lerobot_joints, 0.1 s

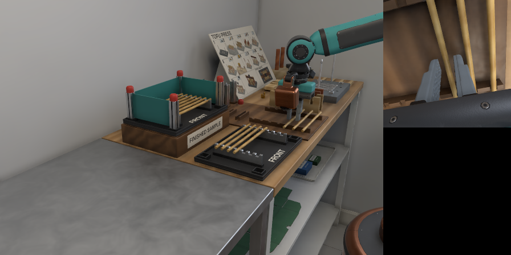R joints -32 -11 119 0 72 -70, 460 248 32, 0 0 -100, -98 -21 0, 20. Base. Camera -117 1295 439, 67 -65 -36, -70 -71 -1
{"j1.pos": -31.9, "j2.pos": -10.8, "j3.pos": 118.8, "j4.pos": -0.2, "j5.pos": 72.1, "j6.pos": -70.2, "grip.pos": 18, "forward.pos": 0.0, "left.pos": 0.0, "turn_left.pos": 0.0}

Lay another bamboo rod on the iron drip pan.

{"j1.pos": -31.8, "j2.pos": -10.8, "j3.pos": 118.8, "j4.pos": -0.2, "j5.pos": 72.1, "j6.pos": -70.3, "grip.pos": 0, "forward.pos": 0.0, "left.pos": 0.0, "turn_left.pos": 0.0}
